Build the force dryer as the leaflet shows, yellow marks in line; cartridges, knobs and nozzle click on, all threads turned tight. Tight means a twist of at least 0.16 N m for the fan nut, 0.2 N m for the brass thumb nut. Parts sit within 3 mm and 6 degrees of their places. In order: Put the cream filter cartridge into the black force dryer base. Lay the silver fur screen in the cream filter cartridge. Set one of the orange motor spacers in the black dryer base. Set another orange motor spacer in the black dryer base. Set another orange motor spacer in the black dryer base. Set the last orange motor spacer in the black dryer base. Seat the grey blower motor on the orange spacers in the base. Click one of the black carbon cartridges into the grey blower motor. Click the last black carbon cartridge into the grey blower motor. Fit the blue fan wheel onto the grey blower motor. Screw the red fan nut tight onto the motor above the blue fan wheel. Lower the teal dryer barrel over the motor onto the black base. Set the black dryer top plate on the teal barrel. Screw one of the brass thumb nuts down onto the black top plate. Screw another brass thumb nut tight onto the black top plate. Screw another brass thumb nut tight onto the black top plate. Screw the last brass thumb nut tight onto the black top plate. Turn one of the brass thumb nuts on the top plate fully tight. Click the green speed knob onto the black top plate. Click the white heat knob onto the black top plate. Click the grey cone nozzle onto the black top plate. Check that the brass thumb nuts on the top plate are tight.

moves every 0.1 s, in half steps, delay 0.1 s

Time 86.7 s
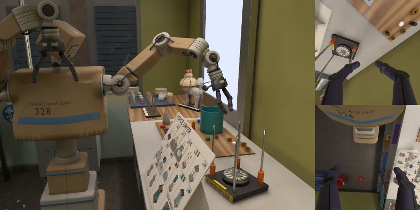C515 R408540494500600500599500517126t500426646i500574647e351503511 L578585539530592474564501577037t500527646i500474646e507514589

L485518609504506504500
L486516611506504504500
L481516609506504504500
L479516605504506504500
L475516605504506504500
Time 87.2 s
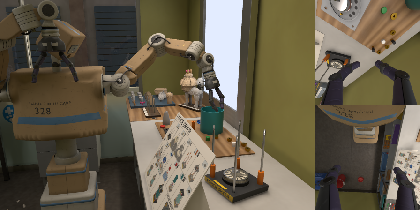C515 R408540494500600500599500517126t500426646i500574647e351503511 L575591567526593475567501574037t500527646i500474646e500516603

L473518607506504504500
L471518605506504502500
L469516605504504502500
L469516605504506502500e485524534
L469516605506506504500e493546544
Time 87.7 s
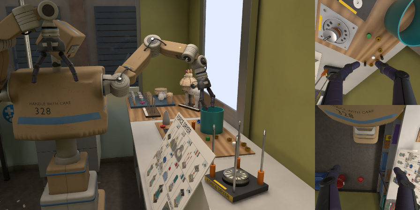C515 R408540494500600500599500517126t500426646i500574647e351504511 L568596595522595477571500571037t500527646i500474646e493519612

L467518603506504504500e499554542
L463518603504504504500e501548534
L463518601504506504500e501534520
L465520601506506504500e508520508
L469532593506504504500
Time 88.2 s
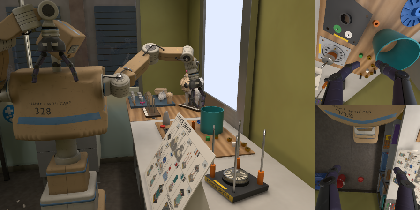C515 R408540494500600500599500517126t500426646i500574647e351503511 L559602622519596479574500567037t500527646i500474646e492529621

L473546583506504504500
L482566553
L493580522
L498576506
L498560500
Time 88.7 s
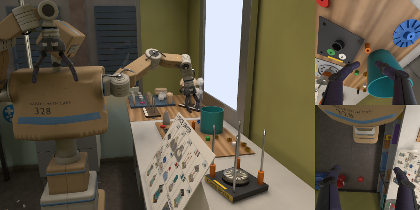C515 R408540494500600500599500517126t500426646i500574647e351503511 L555618637516597481576500565037t500527646i500474646e494539624

L498530498
hold
hold
hold
L498516502
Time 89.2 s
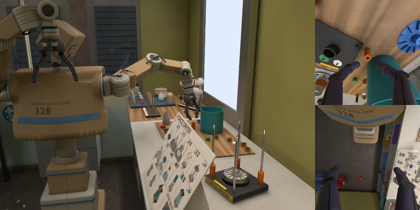C515 R408540494500600500599500517126t500426646i500574647e351503511 L555624636516597482576500565037t500527646i500474646e494541625

L500536502t500495499i500508498
L500544500t500497500i500503500
L498538500t500493498i500511497
L498522500t500501501i500499501
Lt500501501i500498501
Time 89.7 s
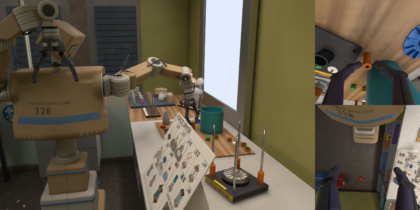C515 R408540494500600500599500517126t500426646i500574647e351503511 L555634637516597481576500565024t500522645i500481645e495548626

Li500495502
Lt500496500i500503501
Lt500495500
Lt500495500
Lt500495500i500505500
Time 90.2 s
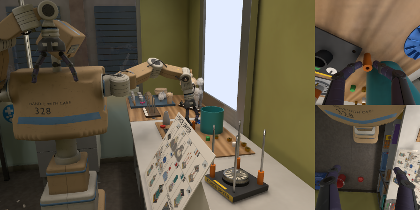C515 R408540494500600500599500517126t500426646i500574647e351503511 L555634637516597482576500565022t500520646i500481647e495548626

L496498500t500495500i500505500
Lt500495500i500505500
Lt500496498i500507497
Lt500488495i500519492
Lt500481490i500529484
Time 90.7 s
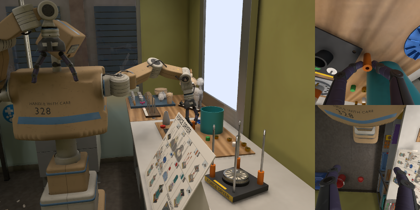C515 R408540494500600500599500517126t500426646i500574647e351503511 L555634637516597482576500565016t500517646i500484646e495548626

Lt500479490i500530484
L498496500t500479490i500530484
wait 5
L498498498
hold
hold
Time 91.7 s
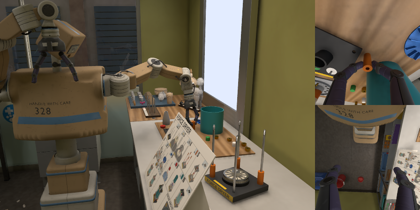C515 R408540494500600500599500517126t500426646i500574647e351503511 L555634636516597482576500565014t500516645i500485646e495548626

hold
L496470500
L496444500
L496422500
L498410498
L498406500
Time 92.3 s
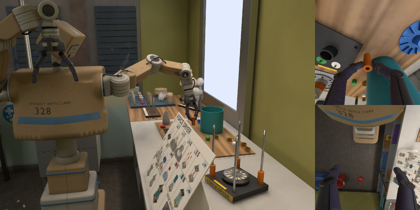C515 R408540494500600500599500517126t500426646i500574647e351503511 L555622637516597482576499565014t500516645i500485646e493538624

L496406500
L496406500
L496412500
L498430498
L498446498
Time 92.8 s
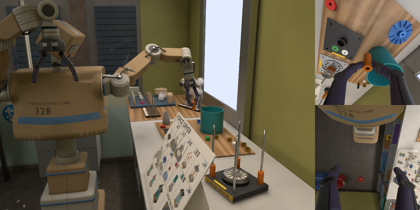C515 R408540494500600500599500517126t500426646i500574647e351503511 L555599637516597482576499565014t500516645i500485646e494526617

L498472500
hold
L496496502
hold
B501501500
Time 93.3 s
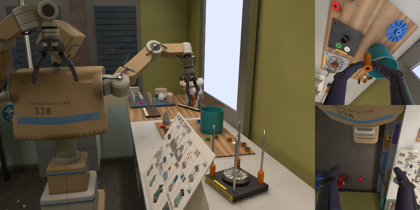C515 R408540494500600500599500517126t500426646i500574647e351503511 L555594636516597482576500565014t500516645i500485646e495524616

B506508500
B515519500
B524530500
B529535500
B527533500
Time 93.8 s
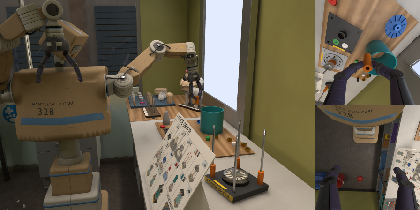C515 R418540489500600500599500516126t500426646i500574647e364504504 L565594631516597481576500565014t500516645i500485646e508524608

B519525500
B510513500
L488494506
hold
hold
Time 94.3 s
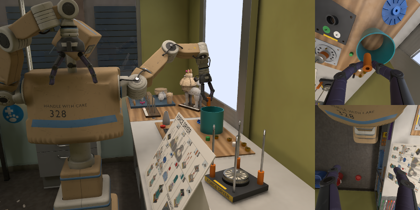C515 R427540483500600500599500517126t500426646i500574647e369503500 L574594626516597482576500565014t500516645i500485646e514524605

hold
hold
hold
hold
L499486472500506500500
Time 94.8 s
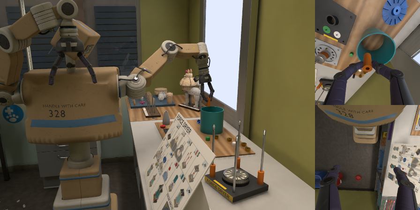C515 R427540483500600500599500517126t500426646i500574647e370503500 L574594625516597482576500565014t500516645i500485646e514524605

L506478440500512500500
L511470414500516500500
R498500500 L511466404500516500500e501482484
L511462398500518500500e505482480
L511460396498520500500e511482474
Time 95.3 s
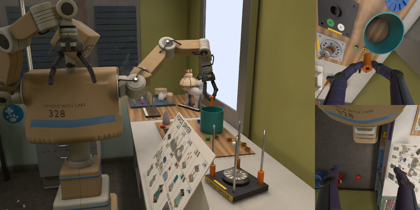C515 R427540483500600500599500517126t500426646i500574647e370503500 L577588607514597481583499556014t500516645i500485646e513518601

L511462396498520500500
L513462396498518500500
L513462398498518500500
L511464398498520500500
L509466400498520498500
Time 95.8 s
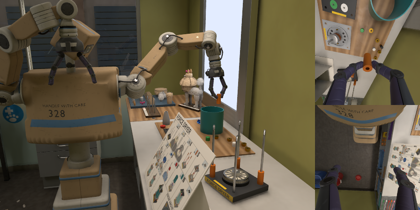C515 R427540483500600500599500517126t500426646i500574647e370503500 L581579579510597479591499541014t500516645i500485646e517512591

L507466396498520498500
L505468396498518500500
L503470394498518500500
L501474394498520500500
L497476396498520500500
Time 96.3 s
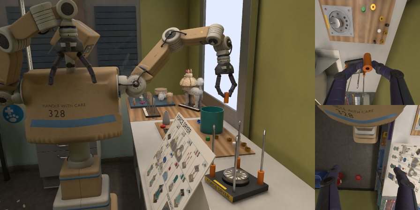C515 R427540483500600500599500517126t500426646i500574647e370503500 L583571551507597478597499525014t500516645i500485646e522508576

L493480394498520498500
L491482394498520498500
L487486394498520500500
L485488392498520500500
L483492395498520500500
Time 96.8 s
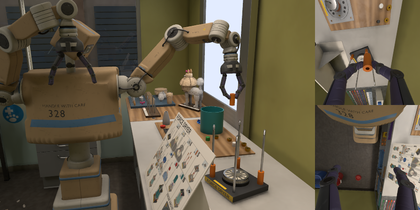C515 R427540483500600500599500517126t500426646i500574647e370503500 L581567523502597477600499506014t500516645i500485646e524506558

L481492397498518498500
L479494397498518498500
L475496393498520500500
L475498397498520500500
L477498395496520498500
